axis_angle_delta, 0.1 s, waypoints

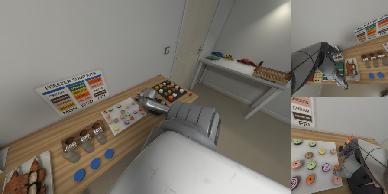R 448 -551 130, 22 19 -96, 66 -75 0, 31, tips 13 18 134, 16 84 135, 7 47 80, -11 44 71. L 474 118 636, 0 0 -100, -100 0 0, 104, tips 9 10 133, 25 -112 135, 6 -113 135, -11 -113 131. Base. Head -59 43. Camera 96 -73 764, 37 -63 -68, -86 -51 0

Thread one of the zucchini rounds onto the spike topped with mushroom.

right position: 2.8 3.3 -2.9; rotation: 0.67 -0.40 0.63 0.4; gripper: 3.2; thumb: 0.0 -0.1 0.0; index: 0.0 0.0 0.0; middle: 0.0 0.0 0.0; ring: 0.0 0.0 0.0
left position: -0.1 0.0 0.0; rotation: -0.88 -0.45 -0.14 0.1
base: 0.0 0.0 0.0
head: 0.5 0.1
